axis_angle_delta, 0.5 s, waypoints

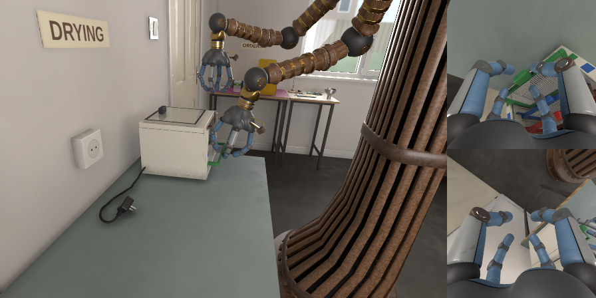R 653 -177 252, 0 0 -100, 0 100 0, 60, tips 0 -39 179, 40 0 179, 0 40 179, -40 0 179. L 508 137 77, 28 5 -96, -14 99 1, 83, tips 0 41 178, 34 0 177, 0 -62 186, -40 -1 178. Base. Camera 332 1003 450, 20 -90 -39, -97 -24 6

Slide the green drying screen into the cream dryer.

right position: 0.0 0.0 0.0; rotation: -0.75 -0.65 -0.04 0.1; gripper: 6.0; thumb: 0.0 0.0 0.0; index: 0.1 0.0 0.1; middle: 0.0 0.1 0.1; ring: -0.1 0.0 0.1
left position: 0.0 0.0 0.0; rotation: -0.02 0.34 -0.94 0.6; gripper: 12.2; thumb: 0.0 0.0 0.0; index: 0.5 0.0 0.2; middle: 0.0 -4.2 -0.5; ring: 0.0 0.0 0.1
base: 0.0 0.0 0.0
